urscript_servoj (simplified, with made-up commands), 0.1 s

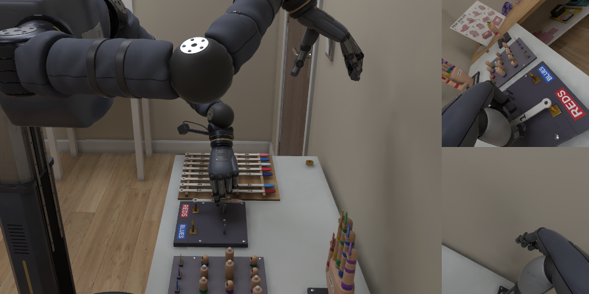R joints 93 21 -70 90 -122 95 -119, 608 -50 425, 0 0 -100, 100 0 0, 96, tips 15 -12 123, 21 106 124, 4 106 125, -13 107 122, -28 104 102. L joints 31 39 -65 108 65 -50 -34, 384 35 47, 4 -9 -100, -7 99 -9, 3, tips 15 -33 124, 16 -57 126, 6 -44 72, -10 -40 64, -21 -40 57. Torso joints 770. Camera 449 -951 699, -5 89 -45, 100 6 0
right: servoj([1.6201, 0.3748, -1.2167, 1.5689, -2.1232, 1.6643, -2.0739])
right: rq_move(0)
right: set_thumb([0.015, -0.012, 0.123])
right: set_index([0.021, 0.106, 0.124])
right: set_middle([0.004, 0.106, 0.125])
right: set_ring([-0.013, 0.107, 0.122])
right: set_little([-0.028, 0.104, 0.102])
left: servoj([0.5452, 0.6779, -1.1307, 1.8901, 1.1326, -0.8645, -0.6007])
left: rq_move(248)
left: set_thumb([0.015, -0.033, 0.124])
left: set_index([0.016, -0.057, 0.126])
left: set_middle([0.006, -0.044, 0.072])
left: set_ring([-0.010, -0.040, 0.064])
left: set_little([-0.021, -0.040, 0.057])
set_torso([0.770])

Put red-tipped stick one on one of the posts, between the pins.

left: servoj([0.5468, 0.6772, -1.1304, 1.8851, 1.1371, -0.8640, -0.6058])
left: rq_move(255)
left: set_thumb([0.015, -0.035, 0.124])
left: set_index([0.016, -0.055, 0.125])
left: set_middle([0.006, -0.044, 0.071])
